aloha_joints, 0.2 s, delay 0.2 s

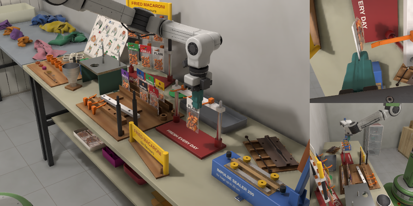R joints -8 63 86 81 -63 -89 7, 733 -311 218, -1 0 -100, 98 19 -1, 1. Torso joints 592. Base. Camera 41 -1386 882, 39 80 -46, 90 -44 -2
[-0.148, 1.091, 1.506, 1.416, -1.093, -1.555, 0.123, 0.01, 0.592, 0.000, 0.000, 0.000]

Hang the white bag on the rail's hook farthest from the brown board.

[-0.138, 1.086, 1.503, 1.389, -1.082, -1.541, 0.131, 0.00, 0.592, 0.000, 0.000, 0.000]
